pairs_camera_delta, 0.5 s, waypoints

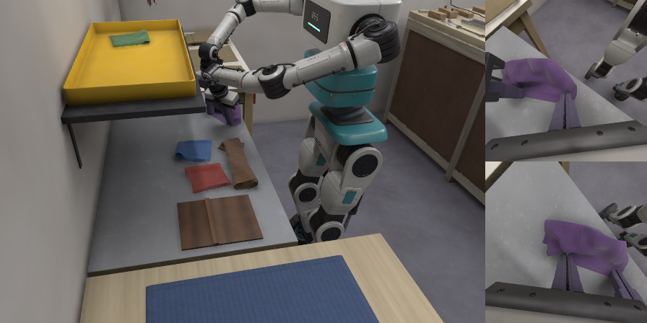R -138 -215 1635, -1 83 56, 80 34 -50, 2. L -50 -166 1557, 20 55 81, 85 31 -42, 2. Base. Camera 756, 1 -83 -56

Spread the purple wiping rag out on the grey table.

R: position x=+11 y=-24 z=-18 rotation rx=-3.5 ry=+1.7 rz=+0.0 grip=-2 | L: position x=+8 y=-26 z=-15 rotation rx=-0.7 ry=-1.3 rz=+3.5 grip=-2 | base forward=+0 left=+0 turn_left=+0.0
